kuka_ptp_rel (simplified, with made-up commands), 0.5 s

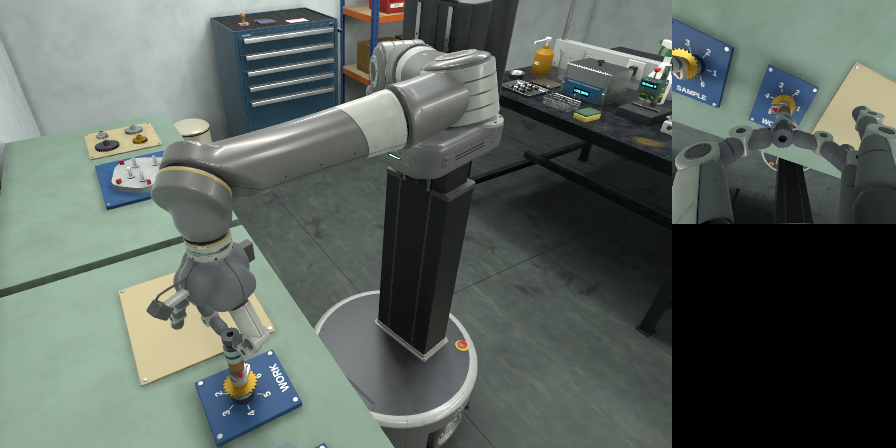R joints -60 77 -80 82 45 99 31, 663 213 1005, 0 0 -100, 16 -99 0, 22, tips 0 -25 157, 30 98 175, 0 20 159, -30 94 177. Torso joints 862. Base. Camera 848 678 1551, -54 -62 -58, -75 66 -1

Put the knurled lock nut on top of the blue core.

PTP_REL {A1 -0.84, A2 8.43, A3 -10.04, A4 0.18, A5 4.39, A6 11.70, A7 51.04}
GRIP(7.4)
SET_torso({t1 -2.5})
